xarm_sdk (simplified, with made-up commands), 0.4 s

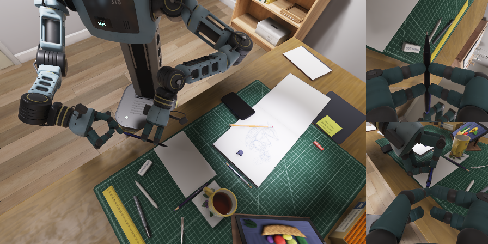R 538 136 148, -8 88 -47, 100 9 0, 0, tips 1 0 132, 19 13 106, -19 12 106, -19 -12 106. L 554 237 117, 72 -20 -67, 69 9 72, 3, tips 19 9 109, 19 -10 108, -19 -9 108, -19 10 108. Camera 763 363 675, -49 -5 -87, -15 99 3
right.set_servo_cartesian([538.2, 136.4, 148.2, -179.9, -62.0, 94.8])
right.set_gripper_position(0)
right.move_thumb(1.4, -0.1, 132.1)
right.move_index(18.6, 13.1, 105.8)
right.move_middle(-18.6, 12.2, 105.6)
right.move_ring(-18.6, -12.2, 105.6)
left.set_servo_cartesian([553.7, 236.9, 117.4, 132.9, 12.0, 85.0])
left.set_gripper_position(20)
left.move_thumb(18.6, 9.4, 108.5)
left.move_index(18.6, -9.5, 108.4)
left.move_middle(-18.6, -9.1, 108.4)
left.move_ring(-18.6, 9.5, 108.4)

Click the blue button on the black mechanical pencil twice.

right.set_servo_cartesian([540.2, 150.1, 146.0, -180.0, -62.1, 94.8])
right.move_thumb(1.0, 0.4, 131.9)
right.move_index(18.6, 12.7, 105.8)
right.move_middle(-18.6, 12.5, 106.4)
right.move_ring(-18.6, -12.5, 106.4)
left.set_servo_cartesian([553.6, 236.8, 117.4, 132.9, 12.0, 85.0])
left.set_gripper_position(0)
left.move_thumb(18.6, 7.7, 107.4)
left.move_index(18.6, -6.3, 106.3)
left.move_middle(-18.6, -6.0, 106.3)
left.move_ring(-18.6, 6.4, 106.2)
